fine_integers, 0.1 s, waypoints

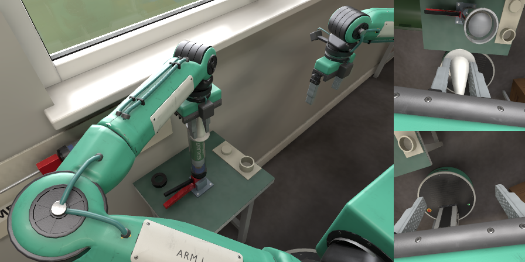R 431 -211 341, 0 1 -100, 0 -100 -1, 110. L 510 190 354, 0 -1 -100, 2 -100 1, 28. Base. Camera 98 443 844, 60 -36 -71, -55 -83 -5
43079,-21062,34135,-31355,10,-34,11000,50982,19031,35358,31331,351,42,2823,0,0,0

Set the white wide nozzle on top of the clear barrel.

43121,-21112,34110,-31425,-1,18,11000,54962,17386,36869,31309,1308,28,2335,-14,23,4
